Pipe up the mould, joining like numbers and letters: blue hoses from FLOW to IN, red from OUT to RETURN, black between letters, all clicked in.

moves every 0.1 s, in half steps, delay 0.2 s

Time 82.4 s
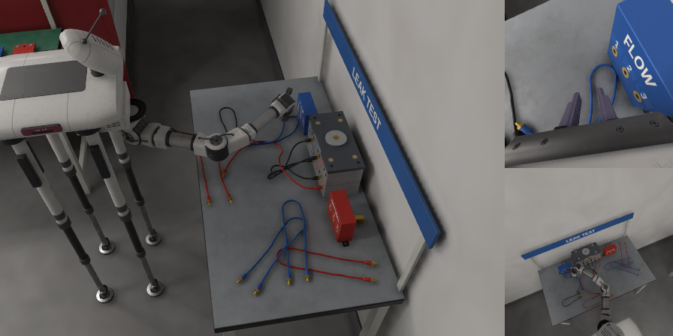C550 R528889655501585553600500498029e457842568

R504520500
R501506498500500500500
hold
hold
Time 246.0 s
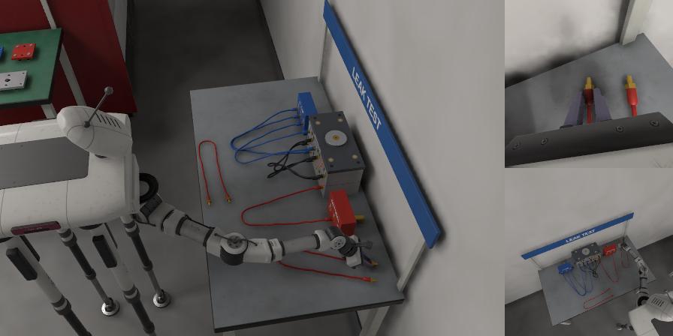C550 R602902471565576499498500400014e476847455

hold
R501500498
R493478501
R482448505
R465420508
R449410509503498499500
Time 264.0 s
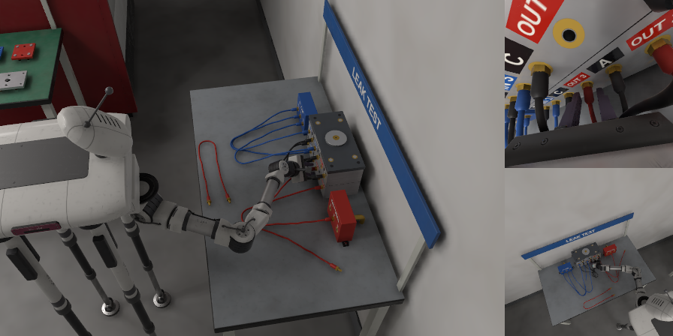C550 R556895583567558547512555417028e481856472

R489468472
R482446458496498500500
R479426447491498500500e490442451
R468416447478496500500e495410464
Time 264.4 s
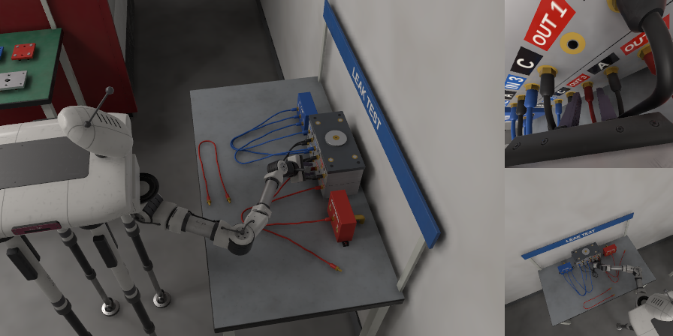C550 R553886576566558547512553416029e480852466

R462412450464496500500
R458410444455498501500
R460412432453504501500
R470440406461512503500e474406476
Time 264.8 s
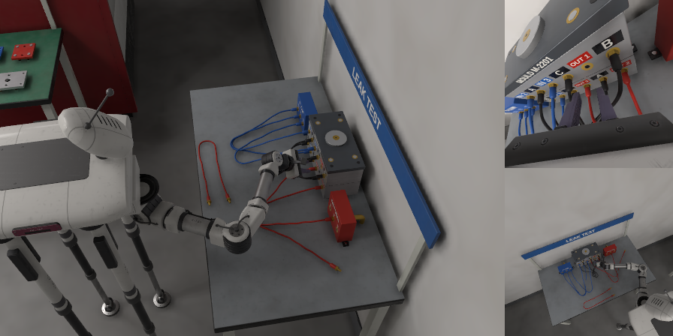C550 R546870566566567534514533407029e478831460

R487470380473520505500e466440455
R497492363482526505500e460464441
R501502360487528505500
R503504361488528506500
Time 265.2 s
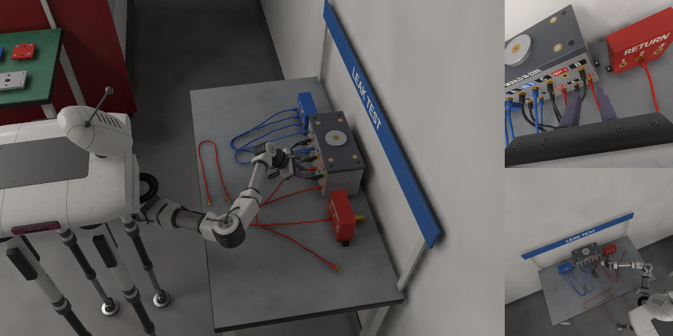C550 R542861542567574510501512401029e471817451

R503504361488528506500
R506510363488530506500
R513518368491532505500
R524534378494534504500
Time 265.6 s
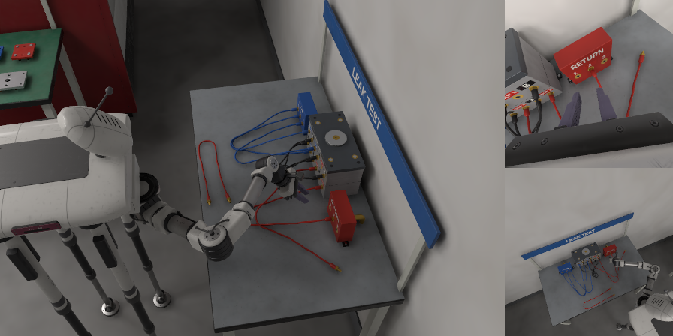C550 R543863512564576489480503402029e462814439

R534548390496538503500
R544560401499540502500
R545566411500538500500
R543570425498532499500
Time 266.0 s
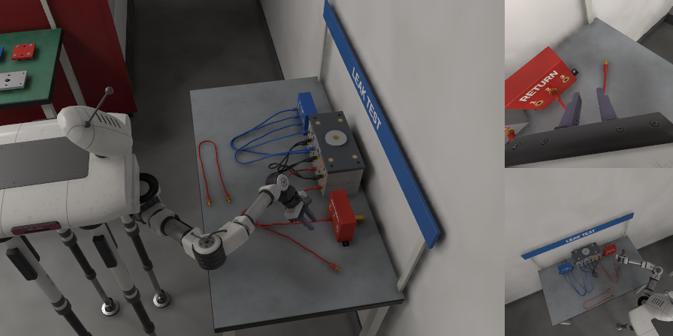C550 R550872487557577471453500411029e460819435

R539574443500522500500
R529566463500512500500
R519552478498506499500
R511530492
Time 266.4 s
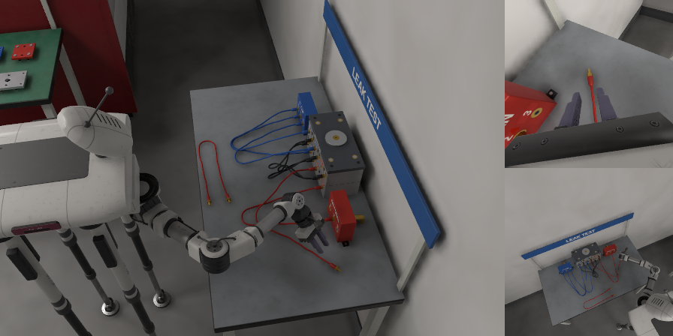C550 R559888474550577461438500421029e463827437

hold
hold
hold
R511510492
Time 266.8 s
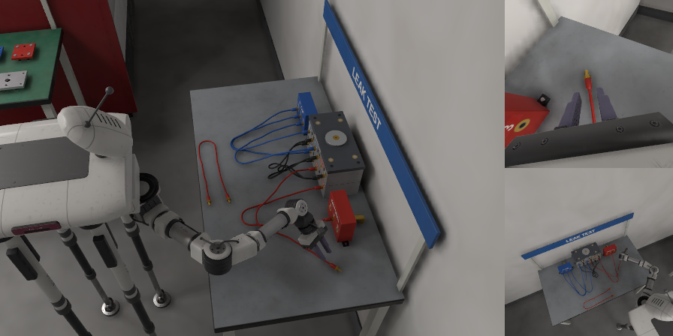C550 R560891473550577460438500422029e464830437

R523520480
R530528475502502501500
R530532475
R522532482
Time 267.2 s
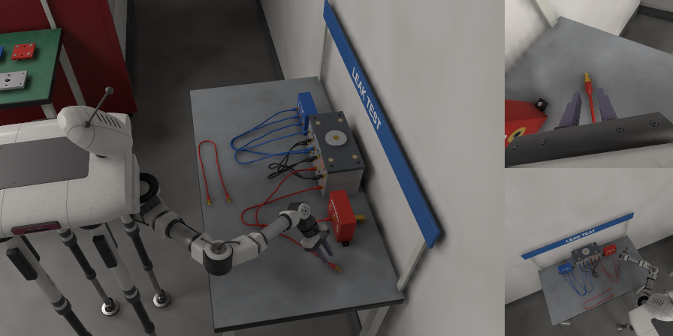C550 R564895470550577460437500422029e465832438

R513528491
R507522495
R502518496
R501510498
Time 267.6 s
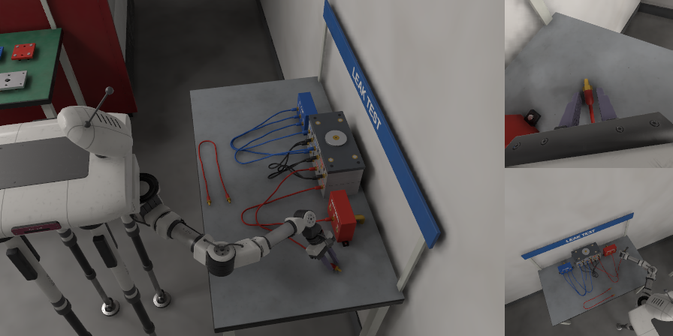C550 R568902467550577460437500422029e466836439

R500504500
hold
hold
R500504500500500500471
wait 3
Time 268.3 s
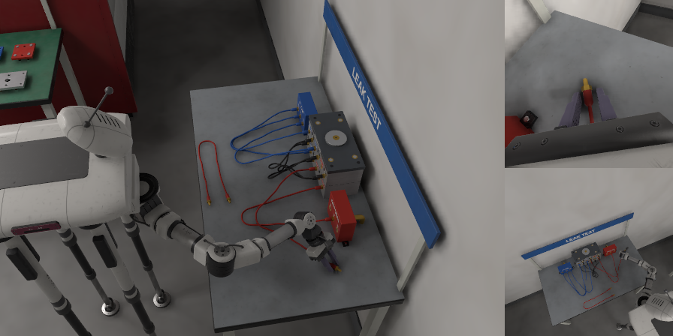C550 R568902467550577460437500422029e466837439

hold
hold
R497490501e500486500
R494464504
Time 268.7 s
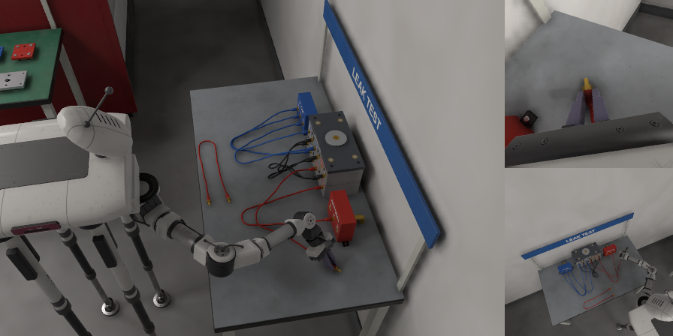C550 R568902467550577460437500422014e466837439

R488430512500498500500
R476408522500490500500
R466414539498476499500
R454440553496462498500
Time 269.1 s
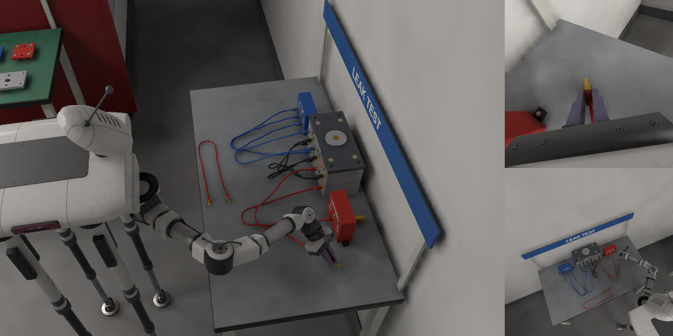C550 R565889469552577462440500420014e464829437

R448466561497450496500
R446484565498446495500
R448494566498446495500
R451496565500446496500
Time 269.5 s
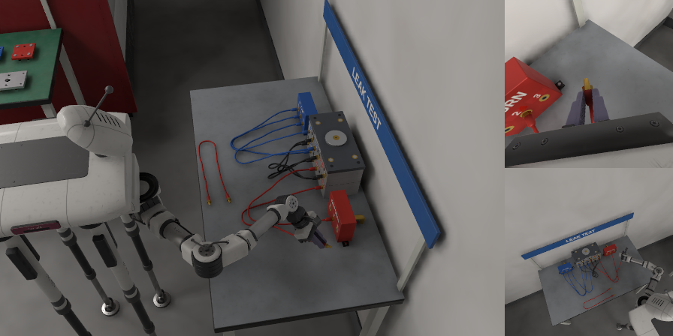C550 R554880482564574480470500405014e454822429

R472508562499450497500
R507526554499458497500e501516498
R536540540501470498500e519524511
R551540523501484498500
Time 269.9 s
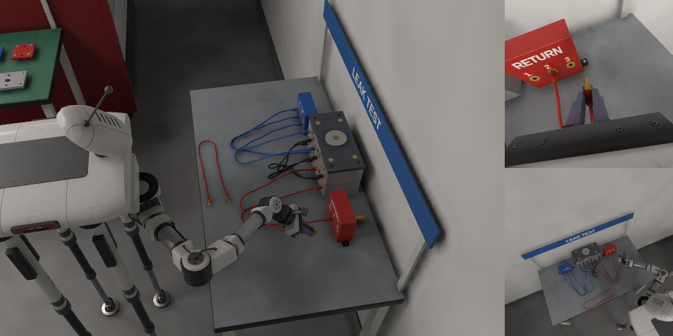C550 R548882495569572503506499400014e450824425

R549536513501492498500
R543530508
R530520503500498500500
R513508502
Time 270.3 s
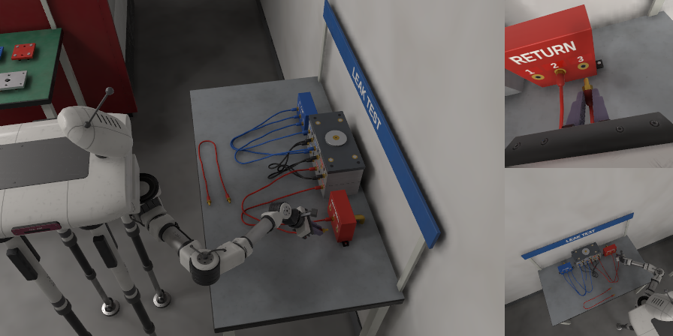C550 R558890499569572510514500401014e456830429

R503500499
hold
hold
R509498504
R517498506
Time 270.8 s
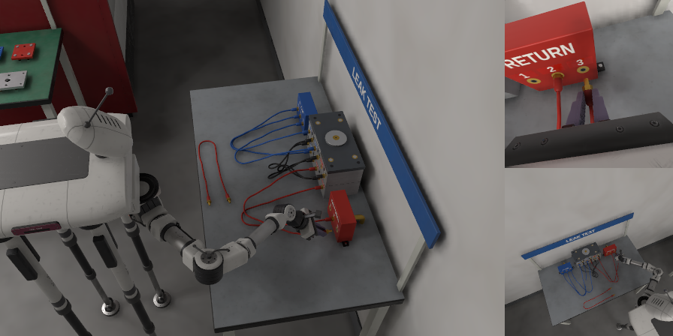C550 R560891499569572510514500401014e457831430

R517498506
R516500503
R514500503
R514500503
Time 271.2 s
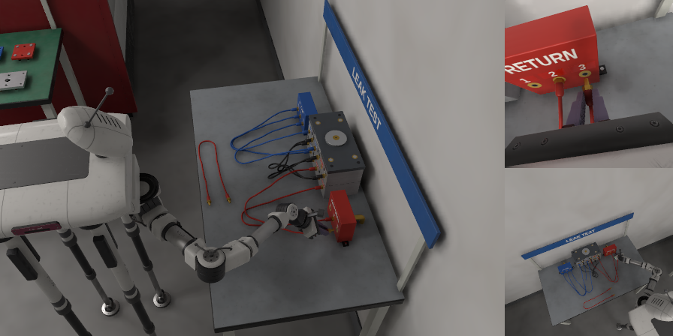C550 R563891500569572510514500401014e459831432

R514498503
R513498502
hold
R506496501
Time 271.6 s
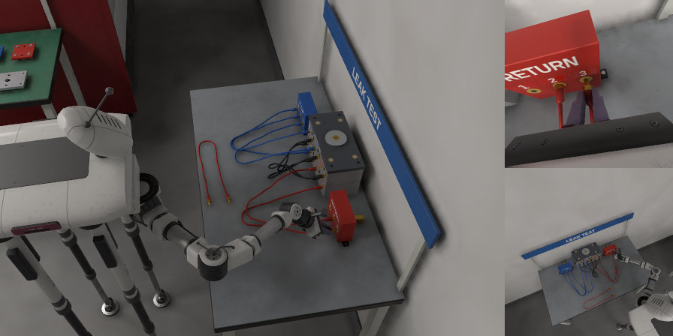C550 R566891500568572510514500401014e461832434

hold
hold
R517496502
R529496505
R531496504
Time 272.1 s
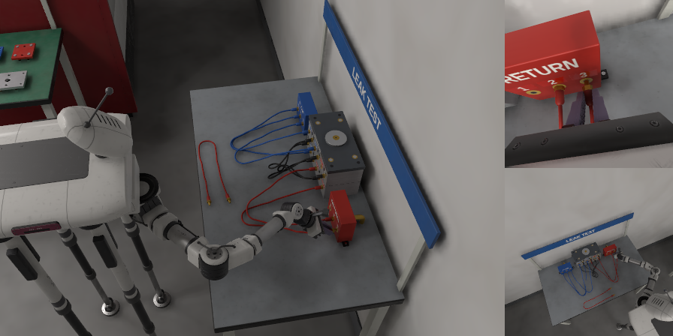C550 R567891501568573510514500401014e462832434

R538498505
R538498505
R530500503
R515500501e502504501
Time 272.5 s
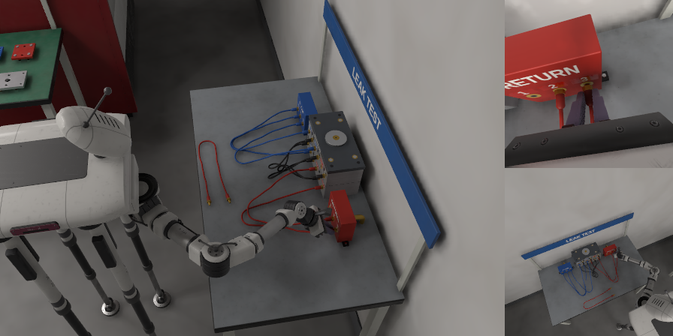C550 R569891501566574509514500401014e463831436

R504500500e493498492
R498500499
R496500500
hold
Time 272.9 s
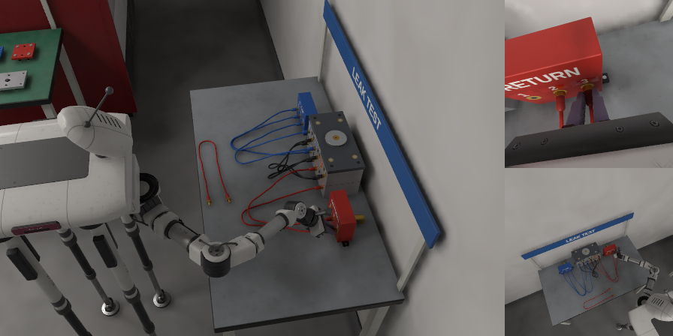C550 R569891501568572510514500401014e463831435

hold
R500500500500500500500
hold
hold
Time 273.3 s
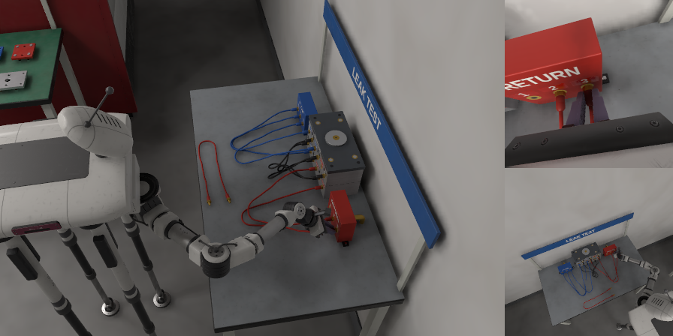C550 R569891501568572510514500401014e462831435

hold
R498500499500500500515
hold
hold
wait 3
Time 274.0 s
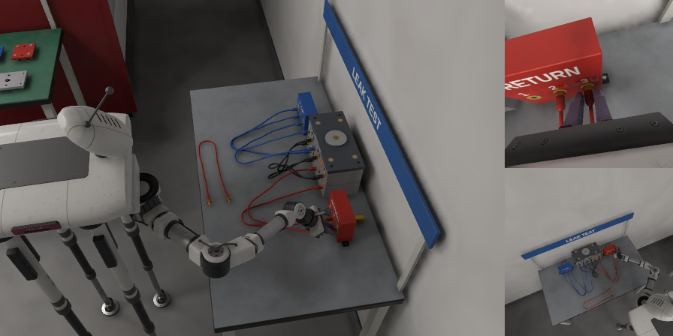C550 R569891501568572510515500401029e462831435

R496492500
R483476498501500498500
R467456495
R448440493
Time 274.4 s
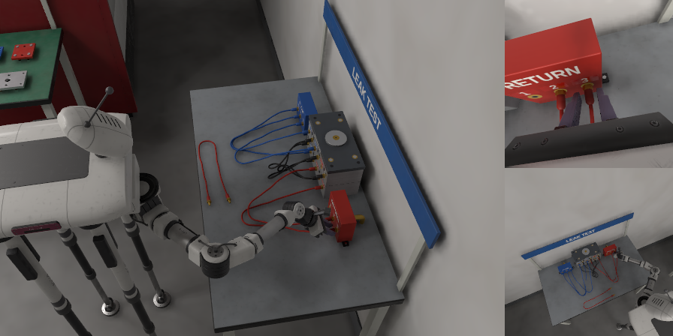C550 R567888501569572510514500401029e461830434

R431436491
R417438488
R407446486e434450461
R398458486
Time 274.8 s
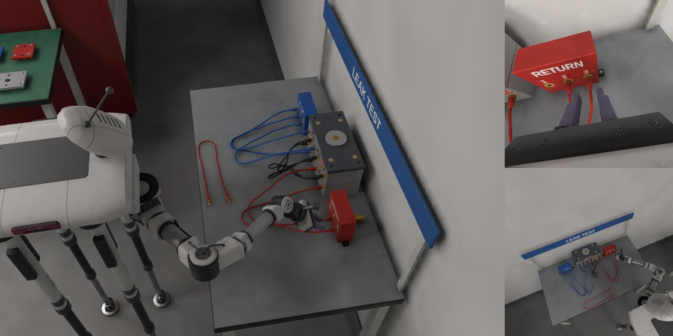C550 R553875498569571510514500401029e451821426

R396466485
R404472487
R419476488
R440484491e450480485
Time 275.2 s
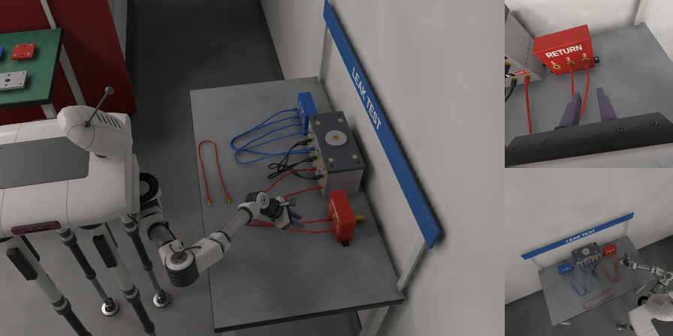C550 R531867495569571510514500401029e435813418

R462490495
R483496498
hold
hold
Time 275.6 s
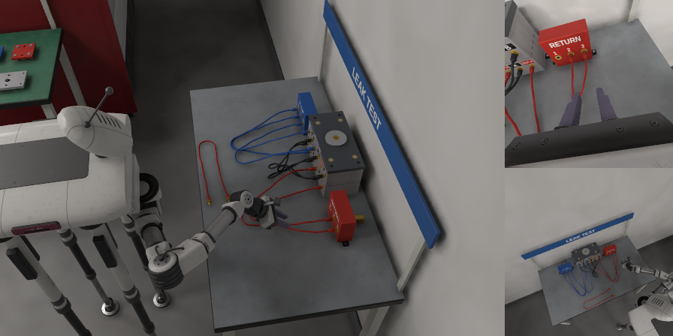C550 R522864494569571510514500401029e427811416

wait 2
B500501500
B499504500
B496510500
B494516500
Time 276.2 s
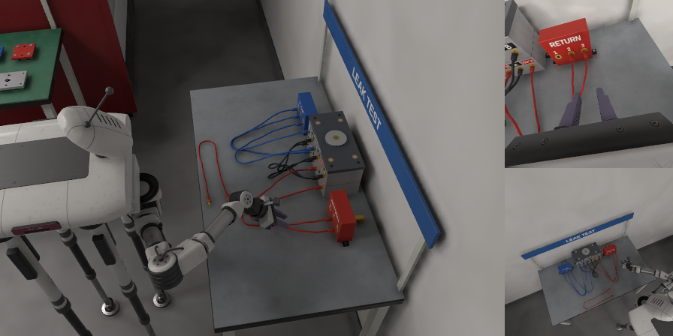C550 R522864494569572510514500401029e427811416

B491522500
B489527500
B487532500
B486535500
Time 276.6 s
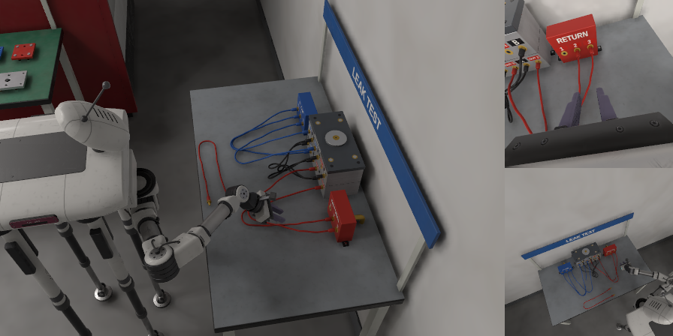C550 R517864502569572510514500401029e422811425

B485538500
B484540500
B484541500
B484541500
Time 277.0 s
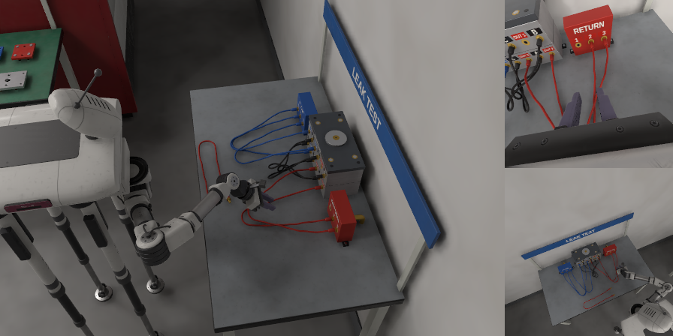C550 R508864517569572510514500401029e413811440

B484541500
B484540499
B485537499
B486534500
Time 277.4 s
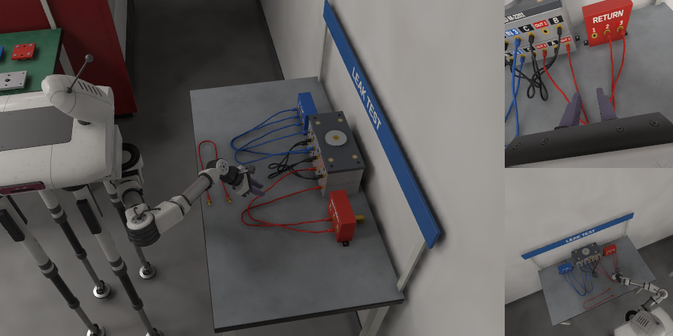C550 R498864534569572510514500401029e403811456

B488530500
B490526500
B492520500
B494515500
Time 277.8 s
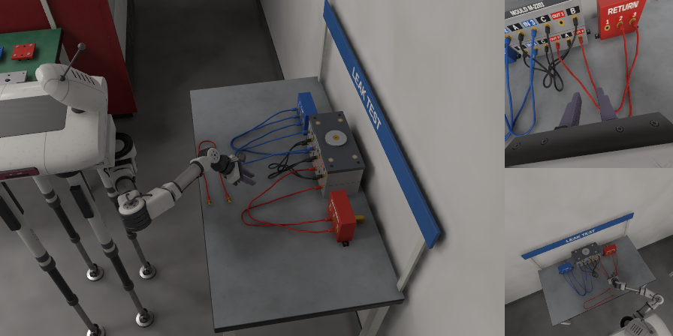C550 R490864546569572510514500401029e396811468

B496509500
hold
hold
R500502500500502500500
